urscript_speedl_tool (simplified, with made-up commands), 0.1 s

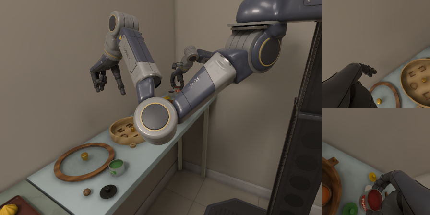R 87 324 1067, 10 99 9, -63 -1 78, 44, tips 15 16 124, 23 75 126, 6 75 125, -10 42 56, -22 42 51. L -195 188 629, 0 100 0, 85 0 -52, 96, tips 15 12 123, 23 -106 124, 6 -106 125, -10 -40 66, -21 -39 60. Base. Camera 448, -2 39 92, 100 5 0

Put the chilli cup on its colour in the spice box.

right: speedl(in_tool([0.160, -0.169, -0.014, 0.04, -0.01, 0.13]), a=5)
right: rq_move(177)
right: set_thumb([0.000, 0.000, 0.000])
right: set_index([0.000, 0.000, 0.000])
right: set_middle([0.000, 0.000, 0.000])
right: set_ring([0.000, 0.000, 0.000])
right: set_little([0.000, 0.000, 0.000])
left: speedl(in_tool([0.000, 0.000, 0.000, 0.00, 0.00, 0.00]), a=5)
left: rq_move(0)
left: set_thumb([0.000, 0.000, 0.000])
left: set_index([0.000, 0.000, 0.000])
left: set_middle([0.000, 0.000, 0.000])
left: set_ring([0.000, 0.000, 0.000])
left: set_little([0.000, 0.000, 0.000])
set_base([0.000, 0.000, 0.00])
